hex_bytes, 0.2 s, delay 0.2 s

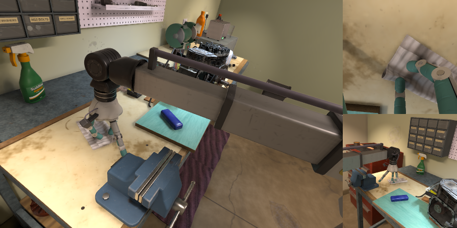R -137 435 442, 0 100 0, -68 0 73, 83, tips 0 -107 133, 18 10 147, -18 11 147. Camera 456, 10 57 81, 98 -18 0

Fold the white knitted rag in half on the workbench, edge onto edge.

80080080C8008008006A9800800800800800800800800800
